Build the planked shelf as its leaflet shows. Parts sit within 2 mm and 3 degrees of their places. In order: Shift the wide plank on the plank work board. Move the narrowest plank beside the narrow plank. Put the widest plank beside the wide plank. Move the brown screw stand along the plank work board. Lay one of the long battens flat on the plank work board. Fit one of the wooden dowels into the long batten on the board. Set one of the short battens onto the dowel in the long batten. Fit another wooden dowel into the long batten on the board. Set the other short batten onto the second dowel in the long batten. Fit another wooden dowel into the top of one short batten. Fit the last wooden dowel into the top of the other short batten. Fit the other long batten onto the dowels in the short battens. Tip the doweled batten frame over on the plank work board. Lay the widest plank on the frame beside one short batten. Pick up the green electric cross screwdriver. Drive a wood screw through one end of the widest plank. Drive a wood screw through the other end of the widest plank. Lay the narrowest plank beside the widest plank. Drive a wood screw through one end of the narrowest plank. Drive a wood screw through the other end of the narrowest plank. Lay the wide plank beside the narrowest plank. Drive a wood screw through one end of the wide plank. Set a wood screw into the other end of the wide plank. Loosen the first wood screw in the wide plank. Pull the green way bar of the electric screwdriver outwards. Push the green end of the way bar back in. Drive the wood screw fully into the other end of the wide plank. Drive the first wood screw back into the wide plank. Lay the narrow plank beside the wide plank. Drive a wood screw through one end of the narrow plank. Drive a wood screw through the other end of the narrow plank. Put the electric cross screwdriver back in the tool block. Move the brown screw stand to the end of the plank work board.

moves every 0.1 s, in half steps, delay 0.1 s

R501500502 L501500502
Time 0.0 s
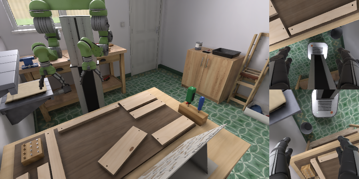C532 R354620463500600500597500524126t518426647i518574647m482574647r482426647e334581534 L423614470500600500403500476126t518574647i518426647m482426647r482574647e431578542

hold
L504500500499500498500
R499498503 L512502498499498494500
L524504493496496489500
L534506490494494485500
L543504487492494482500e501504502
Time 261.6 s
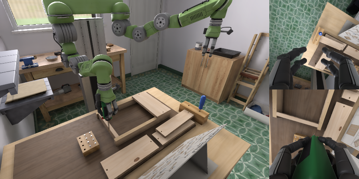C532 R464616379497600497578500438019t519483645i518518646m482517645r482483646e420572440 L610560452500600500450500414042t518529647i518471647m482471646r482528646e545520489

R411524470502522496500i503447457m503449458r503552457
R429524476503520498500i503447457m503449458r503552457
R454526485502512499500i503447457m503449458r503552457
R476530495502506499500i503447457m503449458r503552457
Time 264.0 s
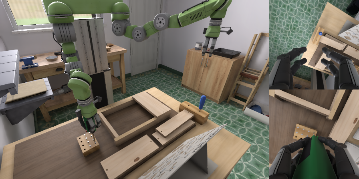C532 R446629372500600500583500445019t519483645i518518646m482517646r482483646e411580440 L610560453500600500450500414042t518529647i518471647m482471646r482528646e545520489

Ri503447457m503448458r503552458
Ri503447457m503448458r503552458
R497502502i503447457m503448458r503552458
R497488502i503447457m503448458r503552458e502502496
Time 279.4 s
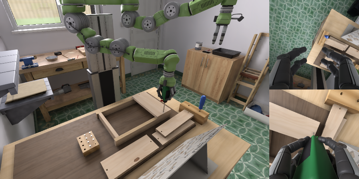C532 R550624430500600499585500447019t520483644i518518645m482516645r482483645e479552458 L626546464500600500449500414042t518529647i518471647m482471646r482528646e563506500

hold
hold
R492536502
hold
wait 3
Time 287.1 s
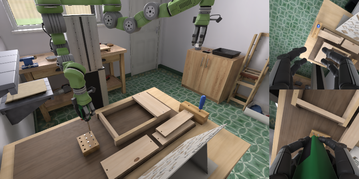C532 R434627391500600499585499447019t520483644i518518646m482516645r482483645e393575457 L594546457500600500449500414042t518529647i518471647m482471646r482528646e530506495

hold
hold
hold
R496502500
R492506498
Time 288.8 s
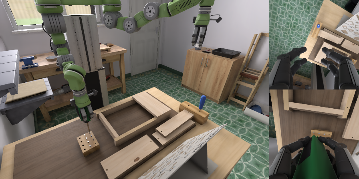C532 R433629390500600499569499428019t520483644i518518645m482516645r482483645e393575457 L594546458500600500449500414042t518529647i518471647m482471646r482528646e530506495

hold
hold
hold
R497490502
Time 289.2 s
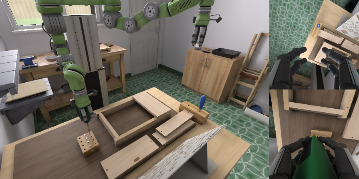C532 R433629390500600499569499428019t520483644i518518645m482516645r482483645e393575457 L594546458500600500449500414042t518529647i518471647m482471646r482528646e530506495

R497474502
R497458499
R497452502
R497454502
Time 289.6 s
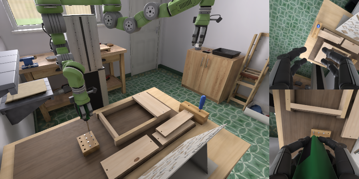C532 R433624390500600499569499428019t520483644i518518646m482517645r482483645e393573457 L594546457500600500449500414042t518529647i518471647m482471646r482528646e530506495

R497462502
R497478502
R498490501
hold
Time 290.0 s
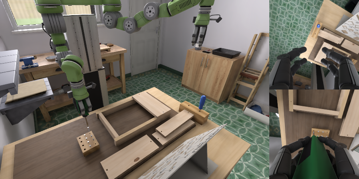C532 R433618391500600499569499428019t520483644i518518646m482517645r482483645e393569456 L594546458500600500449500414042t518529647i518471647m482471646r482528646e530506495

Ri500447457
B499500500
B490499499
B476499499
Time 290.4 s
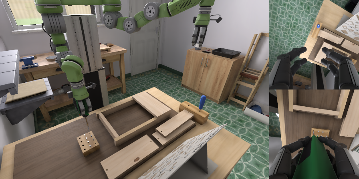C532 R433618390500600499569499428019t520483644i518518646m482516645r482483645e393569456 L594546457500600500449500414042t518529647i518471647m482471646r482528646e530506495

B464500498
B463500499
B472500499
hold
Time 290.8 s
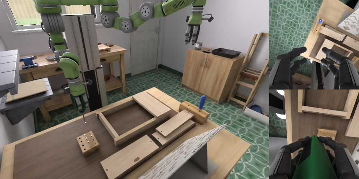C532 R424617402500600498569499428019t520483644i518518646m482516645r482483645e386569467 L586545468500600500448500414042t518529647i518471647m482471646r482528646e522506504

hold
hold
hold
hold
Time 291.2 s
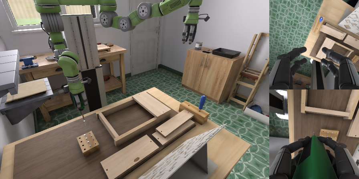C532 R424618402500600499569499428019t520483644i518518646m482516645r482483645e385569468 L585547468500600500448500414042t518529647i518471647m482471646r482528646e521506506

hold
hold
hold
hold
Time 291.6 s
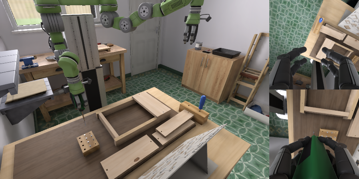C532 R424617403500600498569499428019t520483644i518518646m482516645r482483645e384569469 L585546469500600500448500414042t518529647i518471647m482471646r482528646e521506507

hold
R519500510 L502504492
R533494534
R549484562
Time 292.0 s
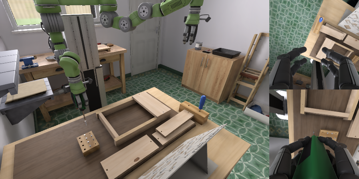C532 R426618404499600499569500428019t520483644i518518646m482516645r482483645e384569469 L585547468500600500448500414042t518529647i518471647m482471646r482528646e521506506

R562478580499502498500
R572474590498504497500
R575476591498504497500
R577478587498504497500
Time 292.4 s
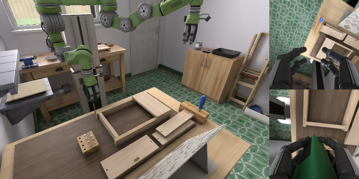C532 R440614420500600497568498426019t520483644i518518646m482516645r482483645e385567475 L585546470500600500448500414042t518529647i518471647m482471646r482528646e521506507

R580480583
R581480585501504497500
R582480587500504496500
R580482588 L495498503
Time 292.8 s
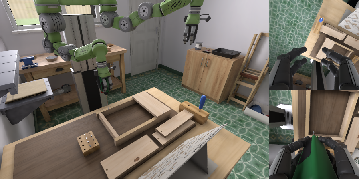C532 R456610437501600496566496425019t520483644i518518646m482516645r482483645e390565478 L585546469500600500448500414042t518529647i518471647m482471646r482528646e521506506

R583484589498502497500
R583488586
R584492583
R588494581
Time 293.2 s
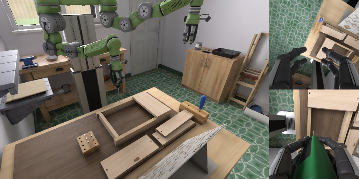C532 R474608455502600494565494424019t520483644i518518646m482516645r482483645e398562481 L585546469500600500448500414042t518529647i518471647m482471646r482528646e521506506

R588494579
R588492579502496499500
R587492579503494501500
R585490576504494500500
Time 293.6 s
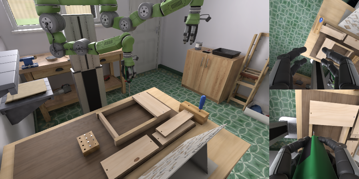C532 R492608471502600495566495425019t520483644i518518646m482516645r482483645e413557484 L586546469500600500448500414042t518529647i518471647m482471646r482528646e521506506

R577492571505494501500
R564500556
R546512540503496501500
R524524521502496499500
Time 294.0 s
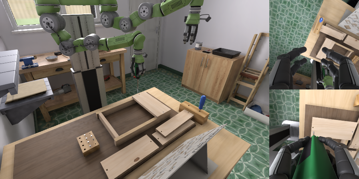C532 R508608484499600497568499427019t520483644i518518646m482516645r482483645e429550488 L586546469500600500448500414042t518529647i518471647m482471646r482528646e521506506

R506526506
R496518498
hold
hold
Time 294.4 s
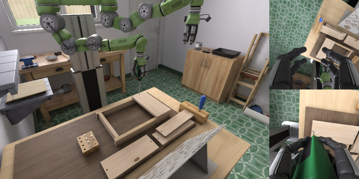C532 R510613486500600498569499428019t520483644i518518646m482516645r482483645e432551489 L585546469500600500448500414042t518529647i518471647m482471646r482528646e521506506

hold
R496502505
R493508508
R492514507
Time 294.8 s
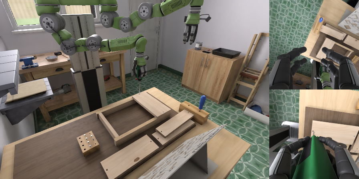C532 R510613486500600498570499428019t520483644i518518646m482516645r482483645e432552489 L586546469500600500448500414042t518529647i518471647m482471646r482528646e521506506

R495516503
R496518500
R496518500
hold
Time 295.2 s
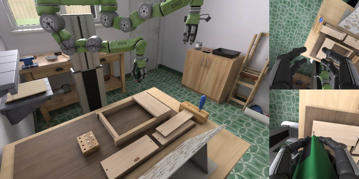C532 R510618487500600498570499428019t520483644i518518646m482516645r482483645e432554490 L585546469500600500448500414042t518529647i518471647m482471646r482528646e521506506

R497500502
hold
hold
hold
R496500500
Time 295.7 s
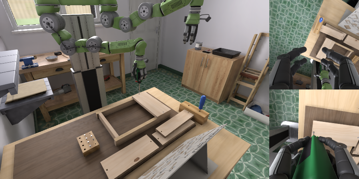C532 R510619487500600498569499428019t520483644i518518646m482516645r482483645e432555490 L585546469500600500448500414042t518529647i518471647m482471646r482528646e521506506

R496506500
R496512500
R496518500
R496522500
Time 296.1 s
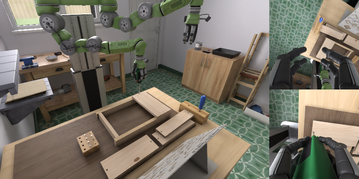C532 R510619487500600498570498428019t520483644i518518645m482516645r482483645e432555490 L585546469500600500448500414042t518529647i518471647m482471646r482528646e521506506

R496528500
R496532500
R493534499
R491536500
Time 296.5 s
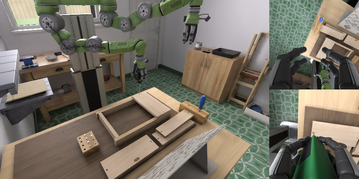C532 R510619487501600498570498428019t520483644i518518645m482516645r482483645e433555490 L585546469500600500448500414042t518529647i518471647m482471646r482528646e521506506

hold
R494536501
R494536501
hold
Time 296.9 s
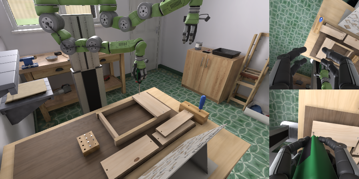C532 R510619487500600498570498429019t520483644i518518645m482516645r482483645e433554490 L585546469500600500448500414042t518529647i518471647m482471646r482528646e521506506

R494536501
hold
hold
hold
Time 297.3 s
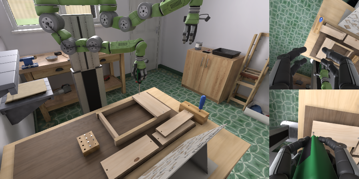C532 R510620487500600498570499429019t520483644i518518645m482516645r482483645e434554490 L585546469500600500448500414042t518529647i518471647m482471646r482528646e521506506

R493534499
R493534499
hold
R492534502
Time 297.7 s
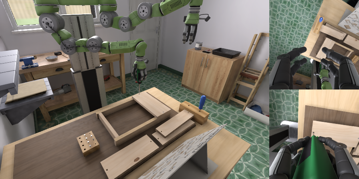C532 R510620487499600498570499429019t520483644i518518645m482516645r482483645e434554490 L585546469500600500448500414042t518529647i518471647m482471646r482528646e521506506

hold
hold
hold
hold
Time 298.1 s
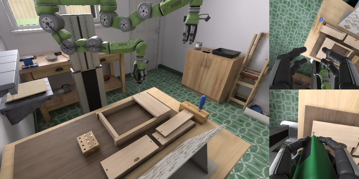C532 R510621487500600498570499429019t520483644i518518645m482516645r482483645e433555490 L585546469500600500448500414042t518529647i518471647m482471646r482528646e521506506

hold
hold
hold
hold
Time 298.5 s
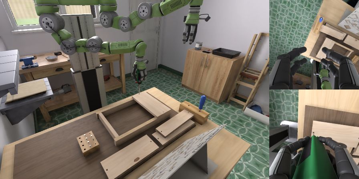C532 R510621487500600498570498429019t520483644i518518645m482516645r482483645e433555490 L585546469500600500448500414042t518529647i518471647m482471646r482528646e521506506

R493530499
R494532501
R494532501
R494534501
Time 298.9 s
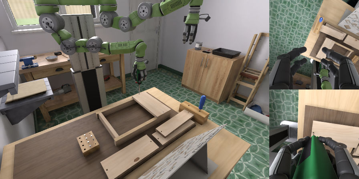C532 R510621487500600498570498429019t520483644i518518645m482516645r482483645e433555490 L585546469500600500448500414042t518529647i518471647m482471646r482528646e521506506

R494536501
hold
hold
hold
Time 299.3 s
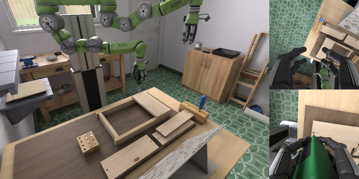C532 R510622487500600497570498429019t520483644i518518645m482516645r482483645e433555490 L585546469500600500448500414042t518529647i518471647m482471646r482528646e521506506

R493536499
hold
R494536501
R494536501
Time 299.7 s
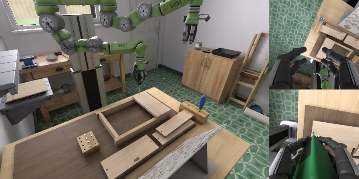C532 R510622487500600498571499429019t520483644i518518645m482516645r482483645e434555490 L585546469500600500448500414042t518529647i518471647m482471646r482528646e521506506

hold
R493536499
hold
hold
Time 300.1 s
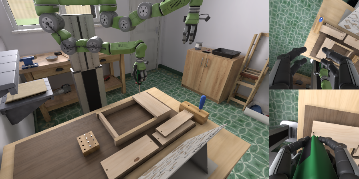C532 R510622487499600498571499429019t520483644i518518645m482516645r482483645e434555490 L585546469500600500448500414042t518529647i518471647m482471646r482528646e521506506

R494536501
hold
hold
hold
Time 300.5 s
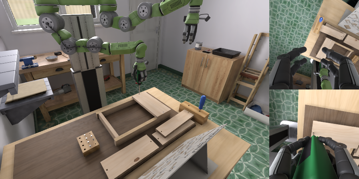C532 R510623487499600498571499429019t520483644i518518645m482516645r482483645e434555490 L585546469500600500448500414042t518529647i518471647m482471646r482528646e521506506

R493536499
hold
R491536500
hold
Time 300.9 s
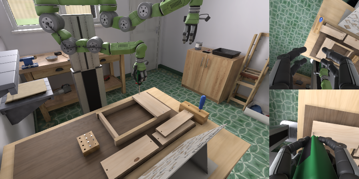C532 R510623487499600498571499429019t520483644i518518645m482516645r482483645e434556490 L585546469500600500448500414042t518529647i518471647m482471646r482528646e521506506

hold
R494536501
hold
hold
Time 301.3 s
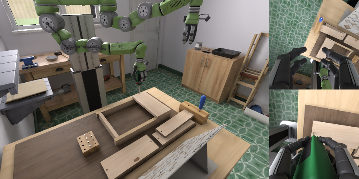C532 R510623487500600498571499429019t520483644i518518645m482516645r482483645e434556490 L585546469500600500448500414042t518529647i518471647m482471646r482528646e521506506

R493536499
hold
R491536500
hold
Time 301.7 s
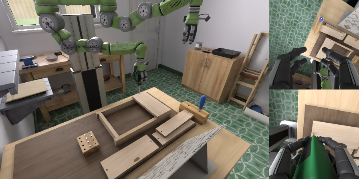C532 R510624487499600498571499430019t520483644i518518645m482516645r482483645e434556490 L585546469500600500448500414042t518529647i518471647m482471646r482528646e521506506

R494536501
hold
hold
R491538500
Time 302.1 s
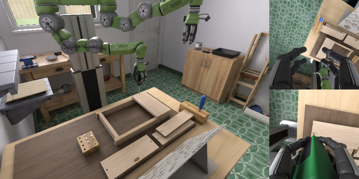C532 R510624487499600498571499430019t520483644i518518645m482517645r482483645e434556490 L585546469500600500448500414042t518529647i518471647m482471646r482528646e521506506

hold
hold
hold
hold
